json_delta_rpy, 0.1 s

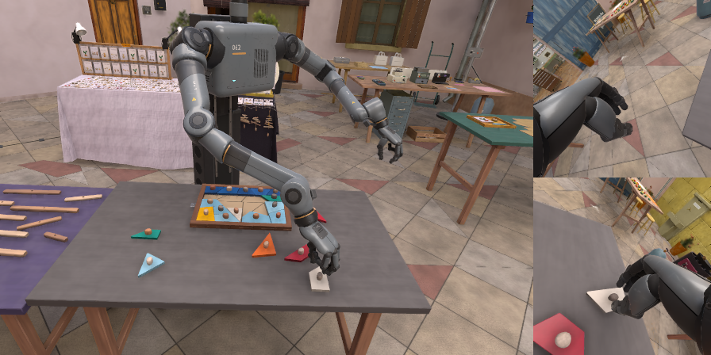R 705 -187 62, -2 0 -100, 99 15 -2, 27, tips 17 25 124, 25 68 125, 6 69 125, -13 40 66. L 533 440 151, 1 0 -100, -96 -28 -1, 27, tips 17 -25 123, 25 -68 125, 6 -69 125, -13 -40 67. Base. Camera 1042 -734 674, -64 60 -49, 66 75 6

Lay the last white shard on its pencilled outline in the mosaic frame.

{"right": {"position": {"x": -0.5, "y": 0.1, "z": -1.9}, "rotation": {"roll": -0.3, "pitch": 0.1, "yaw": 0.2}}}
